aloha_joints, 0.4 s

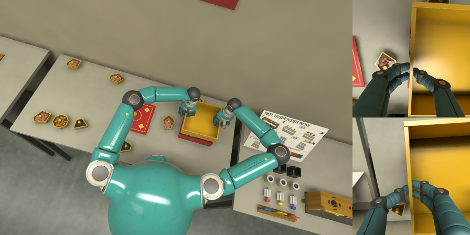R joints 114 88 -95 109 105 -80 -41, 459 -324 126, -1 1 -100, 12 99 0, 0, tips 0 -10 145, 12 7 146, -12 7 146. L joints 125 19 -91 68 -68 79 -25, 482 -120 127, 0 -2 -100, -13 -99 2, 0, tips 0 8 145, 12 -9 146, -12 -8 146. Torso joints 442. Base. Camera -77 29 1208, 44 -8 -89, 11 -98 14
[2.184, 0.327, -1.592, 1.191, -1.185, 1.379, -0.433, 0.00, 0.000, 0.008, 0.145, 0.012, -0.009, 0.146, -0.012, -0.008, 0.146, 1.986, 1.536, -1.656, 1.896, 1.834, -1.388, -0.722, 0.00, 0.000, -0.010, 0.145, 0.012, 0.007, 0.146, -0.012, 0.007, 0.146, 0.442, 0.000, 0.000, 0.000]

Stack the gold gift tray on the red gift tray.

[2.161, 0.319, -1.593, 1.173, -1.189, 1.372, -0.462, 0.00, 0.000, -0.018, 0.129, 0.012, 0.012, 0.135, -0.012, 0.017, 0.131, 1.968, 1.524, -1.662, 1.894, 1.828, -1.381, -0.702, 0.00, 0.000, 0.017, 0.128, 0.012, -0.015, 0.134, -0.012, -0.013, 0.134, 0.442, 0.000, 0.000, 0.000]
